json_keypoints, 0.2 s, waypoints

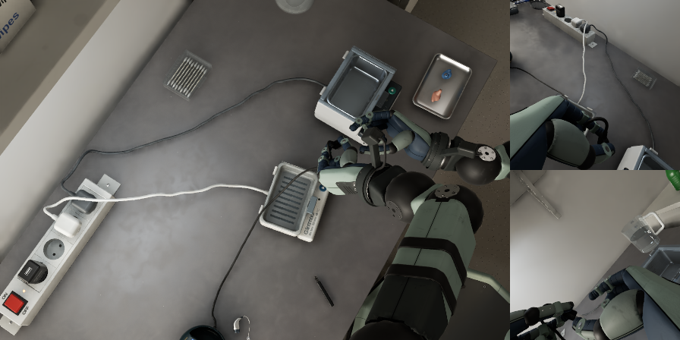R 483 261 179, -6 100 7, 98 7 -16, 18, tips 13 18 104, 13 61 105, 5 36 62, -8 34 55. L 477 310 186, 79 -21 -58, 17 -83 53, 6, tips 13 -24 105, 13 -47 106, 6 -38 53, -8 -36 47. Camera 258 506 1037, 24 -7 -97, -23 -97 1
{"right": {"points": [490.1, 141.1, 170.7, 464.1, 259.2, 181.9, 501.2, 261.9, 175.9], "thumb": [12.8, 18.3, 104.1], "index": [13.0, 60.7, 105.2], "middle": [5.5, 36.3, 62.2], "ring": [-8.3, 33.8, 55.4]}, "left": {"points": [382.0, 335.3, 254.9, 478.9, 299.8, 192.4, 474.6, 321.1, 178.8], "thumb": [12.6, -24.3, 104.6], "index": [13.4, -47.2, 105.8], "middle": [5.7, -38.0, 52.7], "ring": [-8.3, -35.6, 46.9]}}

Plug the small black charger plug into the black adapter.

{"right": {"points": [491.4, 127.3, 169.7, 465.2, 245.4, 181.0, 502.2, 248.2, 174.9], "thumb": [12.7, 18.5, 104.1], "index": [12.8, 61.5, 104.9], "middle": [5.5, 36.4, 62.4], "ring": [-8.3, 34.0, 55.8]}, "left": {"points": [381.9, 335.7, 254.7, 478.4, 302.5, 190.7, 475.0, 319.2, 180.1], "thumb": [13.8, -37.3, 101.2], "index": [15.7, -34.8, 101.2], "middle": [5.7, -38.0, 52.4], "ring": [-8.2, -35.7, 46.8]}}
